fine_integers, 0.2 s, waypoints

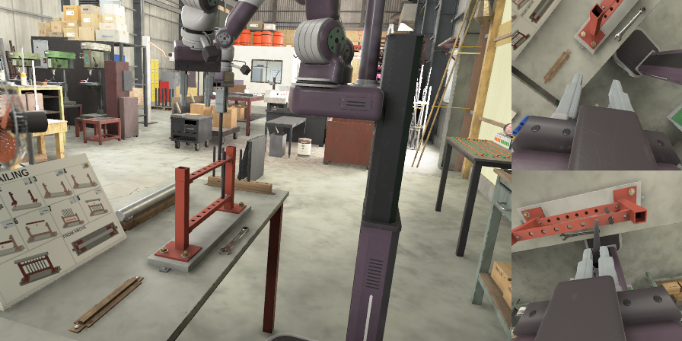R 403 -10 418, 0 1 -100, -1 -100 -1, 11. L 297 402 472, 18 -30 -94, -85 -52 0, 42. Base. Camera -86 1177 527, 28 -93 -24, -95 -30 5
40262,-1021,41766,-31350,82,34,1112,29708,40163,47211,25579,-14276,4559,4191,0,0,0

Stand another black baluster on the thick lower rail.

40193,-983,41180,-31345,73,53,12,29725,40185,47198,25585,-14282,4552,4191,-22,1,1
